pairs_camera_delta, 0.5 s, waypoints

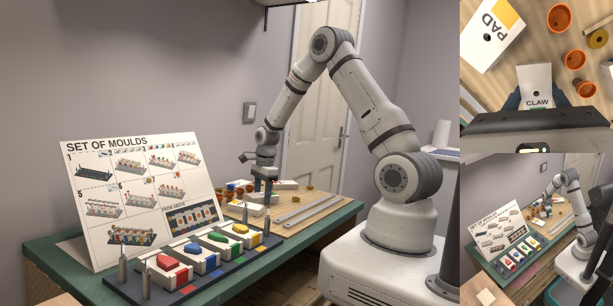R 116 160 1230, -6 98 18, -43 -19 88, 58. Base. Camera 1286, 6 -98 -18

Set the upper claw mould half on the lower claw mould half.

position x=-26 y=-65 z=-98 rotation rx=-1.1 ry=+13.8 rz=+2.5 grip=-6 | base forward=+0 left=+0 turn_left=+0.0
